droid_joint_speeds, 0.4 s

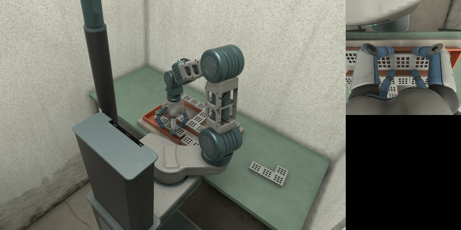R joints 45 -118 7 128 0 45 28, 262 165 93, 0 -1 -100, 70 71 0, 68, tips 0 -44 156, 44 0 157, 0 43 157, -43 0 157. Torso joints 566. Base. Camera -361 -329 857, 59 47 -66, 66 -75 6

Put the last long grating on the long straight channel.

[0.01, 0.00, 0.03, 0.03, -0.01, -0.08, -0.03, 0.67, 0.000, -0.003, 0.000, 0.003, 0.000, 0.000, 0.000, 0.000, 0.000, 0.000, 0.000, 0.000, 0.000, 0.000, 0.000, 0.000]
